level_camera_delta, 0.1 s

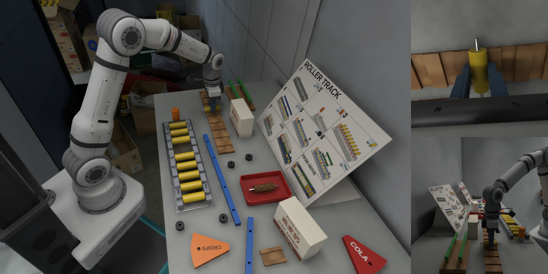R 22 658 868, 0 100 1, -19 0 98, 24. Base. Camera 683, -1 69 72, 100 1 0

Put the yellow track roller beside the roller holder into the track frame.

R500499500500500500490 B500500500
